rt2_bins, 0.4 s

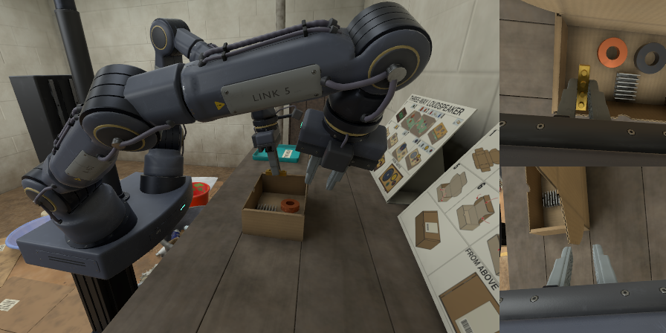R 604 -178 1045, -20 47 -86, 97 -1 -22, 26. L 492 72 956, 21 0 -98, 0 -100 0, 13. Base. Camera 582 -580 1219, -23 90 -36, 97 24 -3

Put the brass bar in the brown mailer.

0 128 128 128 128 128 128 195 129 126 127 128 128 126 237 128 128 128
